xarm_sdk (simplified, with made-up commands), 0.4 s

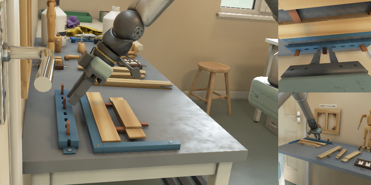R 729 60 828, 57 0 -82, 0 100 0, 28. Camera 799 856 1121, -27 -91 -32, -96 26 9
arm.set_servo_cartesian([729.2, 60.0, 828.4, -179.8, 34.9, -179.8])
arm.set_gripper_position(214)

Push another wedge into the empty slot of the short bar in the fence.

arm.set_servo_cartesian([737.4, 59.2, 817.3, -179.8, 35.0, -180.0])
